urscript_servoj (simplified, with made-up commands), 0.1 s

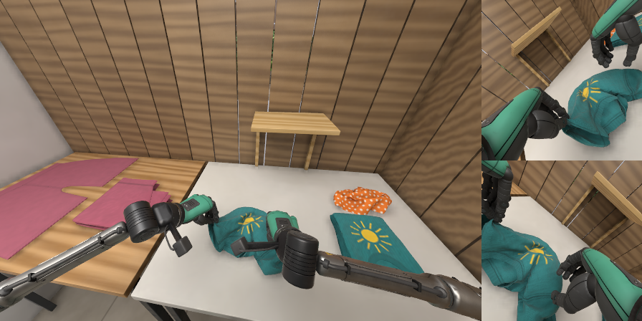R joints 61 39 -82 130 12 -87 82, 424 -27 898, 20 4 -98, 98 8 21, 29, tips 14 24 124, 21 68 126, 4 68 125, -12 69 122, -28 70 109. L joints 7 61 -20 133 38 -45 23, 442 159 909, 26 -15 -95, -82 48 -30, 0, tips 15 -50 122, 21 -57 127, 2 -49 126, -12 -47 122, -27 -49 109. Torso joints 267. Base. Camera 136 14 1342, 83 13 -54, 15 -99 -2
right: servoj([1.0615, 0.6859, -1.4302, 2.2679, 0.2068, -1.5232, 1.4267])
right: rq_move(178)
right: set_thumb([0.014, 0.024, 0.124])
right: set_index([0.021, 0.068, 0.126])
right: set_middle([0.004, 0.068, 0.125])
right: set_ring([-0.012, 0.069, 0.122])
right: set_little([-0.028, 0.070, 0.109])
left: servoj([0.1221, 1.0682, -0.3481, 2.3272, 0.6641, -0.7926, 0.4009])
left: rq_move(255)
left: set_thumb([0.015, -0.050, 0.122])
left: set_index([0.021, -0.057, 0.127])
left: set_middle([0.002, -0.049, 0.126])
left: set_ring([-0.012, -0.047, 0.122])
left: set_little([-0.027, -0.049, 0.109])
set_torso([0.267])
set_base([0.000, 0.000, 0.0000])

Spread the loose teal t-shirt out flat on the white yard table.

right: servoj([1.0346, 0.5776, -1.4354, 2.2088, 0.1805, -1.6512, 1.4978])
right: set_thumb([0.015, 0.025, 0.124])
right: set_index([0.021, 0.069, 0.126])
left: set_thumb([0.020, -0.080, 0.103])
left: set_index([0.019, -0.030, 0.115])
left: set_middle([0.005, -0.038, 0.120])
set_base([0.000, 0.000, 0.0001])
